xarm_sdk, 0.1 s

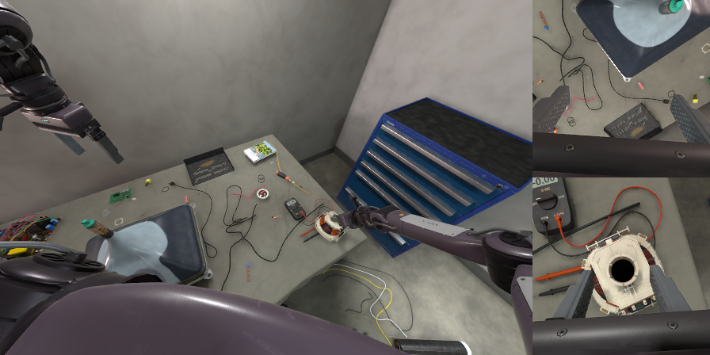R 602 -211 144, 41 27 -87, 55 -84 0, 60. L 335 508 616, 0 0 -100, 0 100 0, 110. Base. Head 15 50. Camera 130 21 914, 62 17 -77, 26 -97 0
right.set_servo_cartesian([602.3, -211.4, 144.3, 179.9, -29.7, 33.4])
right.set_gripper_position(465)
left.set_servo_cartesian([335.1, 508.1, 615.6, -179.8, -0.2, 180.0])
left.set_gripper_position(850)
base.move(0.0, 0.0, 0.0)
head.move(15.0, 50.0)

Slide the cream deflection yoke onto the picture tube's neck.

right.set_servo_cartesian([605.5, -209.8, 134.3, 179.8, -29.8, 33.4])
left.set_servo_cartesian([335.1, 508.1, 615.7, -179.9, -0.2, 180.0])
base.move(-0.3, 0.0, 0.0)
